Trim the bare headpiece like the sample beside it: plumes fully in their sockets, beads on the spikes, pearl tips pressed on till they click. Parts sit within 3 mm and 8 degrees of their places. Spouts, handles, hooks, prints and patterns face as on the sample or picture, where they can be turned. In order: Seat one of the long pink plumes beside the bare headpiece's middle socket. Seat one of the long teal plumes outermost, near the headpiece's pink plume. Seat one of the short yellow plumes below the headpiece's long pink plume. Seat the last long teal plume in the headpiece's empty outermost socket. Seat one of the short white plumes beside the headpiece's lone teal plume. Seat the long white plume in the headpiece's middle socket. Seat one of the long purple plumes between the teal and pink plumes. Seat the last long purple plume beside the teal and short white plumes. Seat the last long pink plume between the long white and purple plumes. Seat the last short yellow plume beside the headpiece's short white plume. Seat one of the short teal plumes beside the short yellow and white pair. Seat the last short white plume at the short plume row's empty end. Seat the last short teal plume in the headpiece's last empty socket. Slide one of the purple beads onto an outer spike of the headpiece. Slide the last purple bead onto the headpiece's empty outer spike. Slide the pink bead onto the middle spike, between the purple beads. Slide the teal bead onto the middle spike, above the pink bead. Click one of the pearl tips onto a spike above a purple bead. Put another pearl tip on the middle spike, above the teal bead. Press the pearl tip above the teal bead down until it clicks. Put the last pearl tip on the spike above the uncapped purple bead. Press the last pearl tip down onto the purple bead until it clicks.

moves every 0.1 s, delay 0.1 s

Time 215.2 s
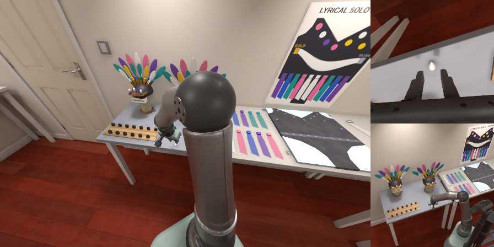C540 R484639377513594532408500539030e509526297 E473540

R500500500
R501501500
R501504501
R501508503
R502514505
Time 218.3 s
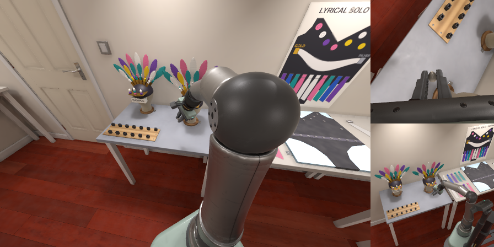C540 R492601387454584530461451578014e522522285 E473540

R521469507488512526500
R525472506487511525500
R528476507486510525500
R529483511485508523500
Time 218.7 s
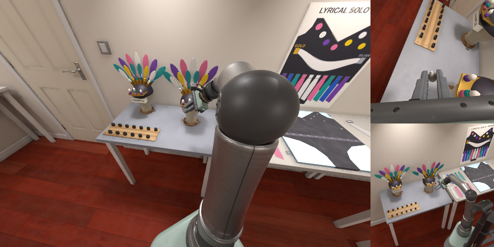C540 R503589391430567525494459591014e525523291 E473540

R528490517485507521500
R524498526485506521500
R519505535484505521500
R514510540484504519500
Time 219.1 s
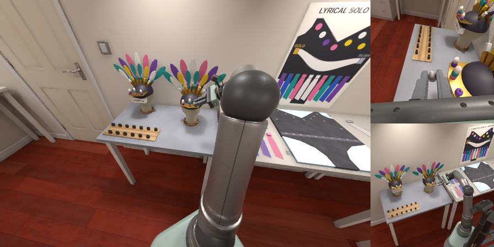C540 R514587402414547519512483598014e533531311 E473540

R509510538487502515500
R505507528492501510500
R502504516496501505500
R501502506498501502500
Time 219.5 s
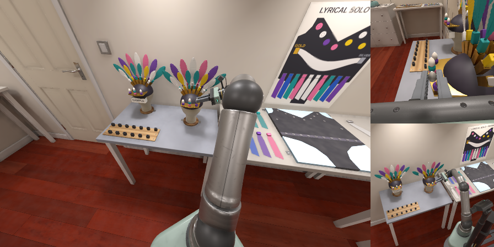C540 R517590413407535515515499599014e538539325 E473540

hold
R500500500
hold
hold
R500503501
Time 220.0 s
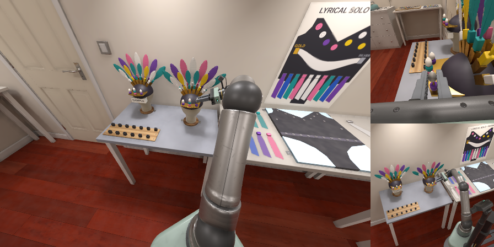C540 R517590414407534515516500599014e538541327 E473540

R500506501
R500508501
R500507500
R500506500
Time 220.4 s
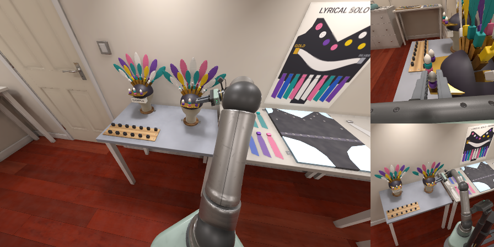C540 R517593415407534515516500599014e539541328 E473540

R501506500
hold
R501503500
hold
hold
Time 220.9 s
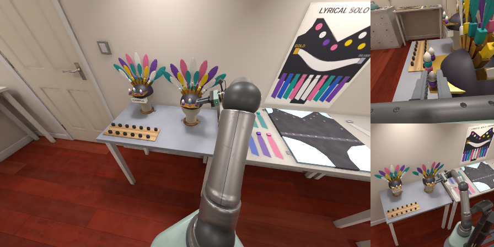C540 R517594415407533515516500599014e539542328 E473540

R501503500499500499510
hold
hold
hold
R499498500501500501500
